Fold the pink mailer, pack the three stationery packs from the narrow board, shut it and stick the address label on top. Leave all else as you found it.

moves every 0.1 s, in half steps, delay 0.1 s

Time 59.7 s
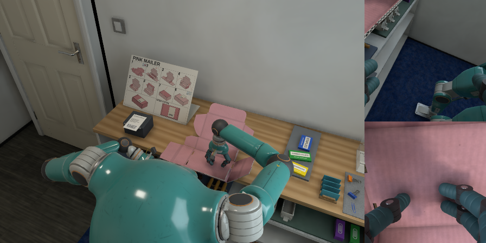C540 R538761482502600507410499543035t500473646i512524646m488526646e582698420 L479758460580547462474470408112t500565646i512436647m488436647e370723441

L505474533t500503500i500496500m500496500
Rt500498500 L519466546
Ri500519503 L534464548t500504500i500495499m500496499
L547468535
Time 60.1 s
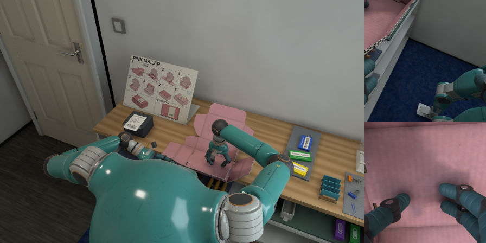C540 R538761482502600507410499543035t500473646i512524646m488526646e582698420 L480752466580547462474470408118t500568646i512433647m488433647e372721446

R501522497i500520503 L558474515t500505500i500492499m500495500
Ri500520504 L564484490i500492499m500496500
Ri500520504 L563496470t500503500i500493499m500496500
Ri500521504 L552508465m500499500
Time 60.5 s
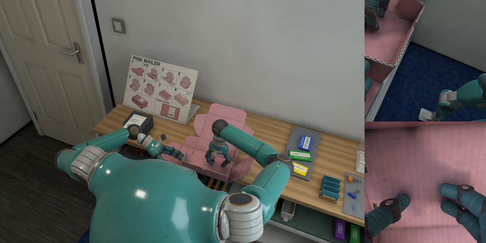C540 R538761482502600506410499543035t500474645i512524646m488526646e582698420 L492747468580547462474469408126t500574645i512425646m488427647e380723454

L538516464t500501500
Rt500497501 L521524466500502500500i500503501
Ri500522504 L510522473
L503514488i500503501m500502501
